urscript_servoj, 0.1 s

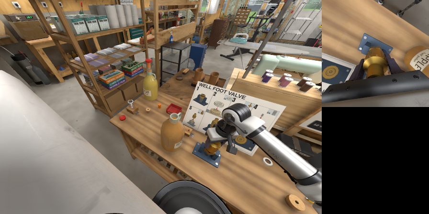R joints 72 89 -82 134 -85 96 -158, 583 -31 114, 0 0 -100, -64 77 0, 56. Torso joints 597. Base. Camera 238 45 612, 60 40 -70, 56 -83 0
servoj([1.2545, 1.5502, -1.4345, 2.3370, -1.4898, 1.6818, -2.7504])
rq_move(124)
set_torso([0.597])
set_base([0.000, 0.000, 0.0000])

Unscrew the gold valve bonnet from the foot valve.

servoj([1.2522, 1.5475, -1.4339, 2.3324, -1.4917, 1.6846, -2.8665])
rq_move(96)
